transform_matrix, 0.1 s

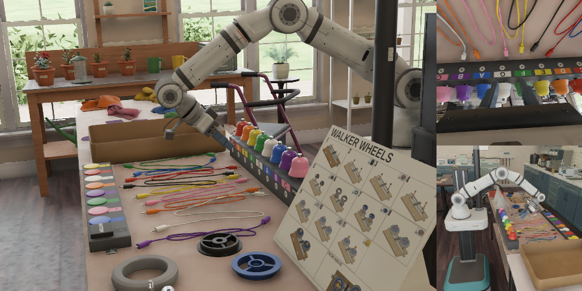R 162 502 924, 8 -70 -71, 99 12 0, 41. Base. Camera -1252 827 1302, 95 -20 -26, -22 -97 -4
matrix: -0.083 0.993 0.083 0.162 0.709 0.117 -0.696 0.502 -0.701 0.001 -0.713 0.924; gripper: 0.041
base: 0.000 0.000 0.000

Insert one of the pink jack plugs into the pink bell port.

matrix: -0.092 0.991 0.092 0.161 0.707 0.130 -0.695 0.492 -0.701 0.001 -0.713 0.909; gripper: 0.023
